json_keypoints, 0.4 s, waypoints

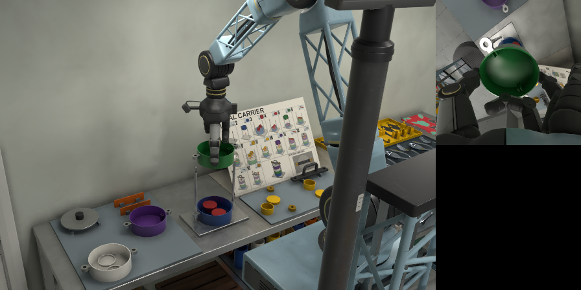R 630 4 269, -3 0 -100, 81 -59 -3, 114, tips 0 -69 178, 30 123 158, 0 68 178, -30 -26 119. Base. Camera -506 774 972, 74 -50 -45, -56 -83 2
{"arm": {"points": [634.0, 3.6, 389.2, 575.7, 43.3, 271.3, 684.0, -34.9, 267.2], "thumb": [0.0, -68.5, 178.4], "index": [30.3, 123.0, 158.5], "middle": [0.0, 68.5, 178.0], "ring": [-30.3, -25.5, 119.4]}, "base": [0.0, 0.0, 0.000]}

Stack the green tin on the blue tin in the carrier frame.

{"arm": {"points": [634.8, 3.1, 365.0, 582.5, 38.2, 247.0, 678.4, -31.0, 243.2], "thumb": [0.0, -61.3, 179.4], "index": [30.3, 122.9, 158.6], "middle": [0.0, 57.0, 178.9], "ring": [-30.3, -25.4, 119.6]}, "base": [0.1, 0.0, 0.000]}
